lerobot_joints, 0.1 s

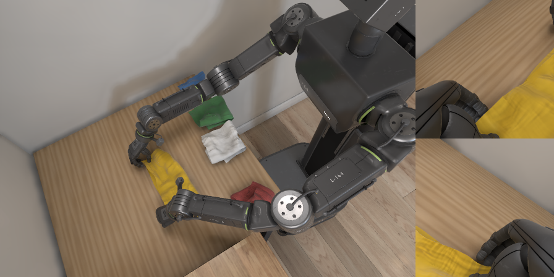R joints 50 12 -24 50 33 -59 6, 699 -164 841, -5 18 -98, 99 12 -3, 18, tips 14 23 105, 17 54 105, 3 53 105, -10 52 102, -23 54 92. L joints 75 15 -95 51 77 -46 38, 662 54 840, -20 -18 -96, -97 14 18, 15, tips 13 -25 104, 17 -53 105, 4 -53 106, -10 -53 102, -23 -54 92. Torso joints 732. Base. Camera 567 368 1802, -11 -48 -87, -92 38 -9
{"right_j1.pos": 49.8, "right_j2.pos": 11.7, "right_j3.pos": -24.5, "right_j4.pos": 50.4, "right_j5.pos": 33.1, "right_j6.pos": -58.8, "right_j7.pos": 5.7, "right_grip.pos": 22, "right_thumb_x.pos": 13.7, "right_thumb_y.pos": 22.6, "right_thumb_z.pos": 105.0, "right_index_x.pos": 17.3, "right_index_y.pos": 53.5, "right_index_z.pos": 105.1, "right_middle_x.pos": 3.2, "right_middle_y.pos": 53.0, "right_middle_z.pos": 105.1, "right_ring_x.pos": -10.4, "right_ring_y.pos": 52.4, "right_ring_z.pos": 102.2, "right_little_x.pos": -23.5, "right_little_y.pos": 53.7, "right_little_z.pos": 91.6, "left_j1.pos": 74.8, "left_j2.pos": 14.7, "left_j3.pos": -94.7, "left_j4.pos": 51.2, "left_j5.pos": 77.0, "left_j6.pos": -45.7, "left_j7.pos": 38.2, "left_grip.pos": 19, "left_thumb_x.pos": 12.6, "left_thumb_y.pos": -25.5, "left_thumb_z.pos": 104.4, "left_index_x.pos": 17.3, "left_index_y.pos": -53.4, "left_index_z.pos": 105.2, "left_middle_x.pos": 3.7, "left_middle_y.pos": -53.3, "left_middle_z.pos": 105.5, "left_ring_x.pos": -10.4, "left_ring_y.pos": -53.0, "left_ring_z.pos": 102.2, "left_little_x.pos": -23.2, "left_little_y.pos": -54.4, "left_little_z.pos": 91.9, "t1.pos": 732.0, "forward.pos": 0.0, "left.pos": 0.0, "turn_left.pos": 0.0}

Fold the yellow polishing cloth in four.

{"right_j1.pos": 49.1, "right_j2.pos": 12.3, "right_j3.pos": -24.8, "right_j4.pos": 53.8, "right_j5.pos": 31.4, "right_j6.pos": -58.6, "right_j7.pos": 7.1, "right_grip.pos": 28, "right_thumb_x.pos": 12.6, "right_thumb_y.pos": 22.3, "right_thumb_z.pos": 104.8, "right_index_x.pos": 17.3, "right_index_y.pos": 55.4, "right_index_z.pos": 105.2, "right_middle_x.pos": 3.3, "right_middle_y.pos": 56.7, "right_middle_z.pos": 105.0, "right_ring_x.pos": -10.4, "right_ring_y.pos": 57.2, "right_ring_z.pos": 102.2, "right_little_x.pos": -23.5, "right_little_y.pos": 58.6, "right_little_z.pos": 91.6, "left_j1.pos": 76.1, "left_j2.pos": 16.5, "left_j3.pos": -96.1, "left_j4.pos": 55.5, "left_j5.pos": 71.7, "left_j6.pos": -43.8, "left_j7.pos": 44.6, "left_grip.pos": 27, "left_thumb_x.pos": 12.9, "left_thumb_y.pos": -23.0, "left_thumb_z.pos": 104.1, "left_index_x.pos": 17.3, "left_index_y.pos": -56.1, "left_index_z.pos": 105.2, "left_middle_x.pos": 3.7, "left_middle_y.pos": -56.6, "left_middle_z.pos": 105.4, "left_ring_x.pos": -10.4, "left_ring_y.pos": -56.8, "left_ring_z.pos": 102.2, "left_little_x.pos": -23.0, "left_little_y.pos": -57.5, "left_little_z.pos": 91.9, "t1.pos": 732.1, "forward.pos": -0.1, "left.pos": 0.0, "turn_left.pos": 0.0}
